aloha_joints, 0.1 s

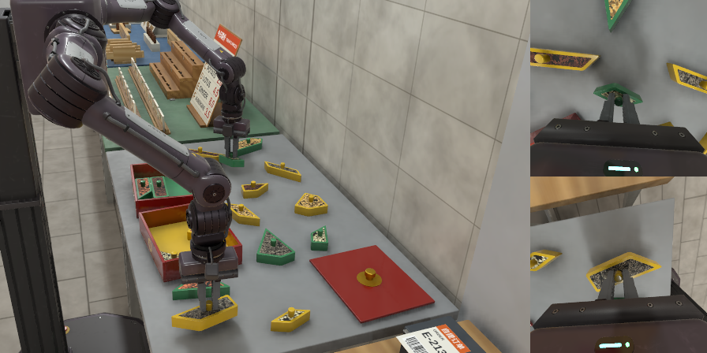R joints 67 98 -107 101 -50 -4 5, 270 -526 66, 0 0 -100, -100 8 0, 14. L joints 87 28 -122 77 -56 5 15, 527 190 66, 0 -1 -100, 81 -58 1, 13. Torso joints 830. Base. Camera 62 -1381 795, 31 84 -44, 94 -33 4
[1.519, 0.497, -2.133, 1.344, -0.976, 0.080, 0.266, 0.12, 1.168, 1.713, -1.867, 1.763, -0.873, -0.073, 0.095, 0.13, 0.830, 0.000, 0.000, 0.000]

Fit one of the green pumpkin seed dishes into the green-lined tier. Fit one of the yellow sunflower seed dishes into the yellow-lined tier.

[1.604, 0.533, -2.130, 1.448, -1.025, 0.091, 0.287, 0.00, 1.211, 1.780, -1.793, 1.839, -0.992, -0.077, 0.141, 0.00, 0.831, 0.000, 0.000, 0.000]
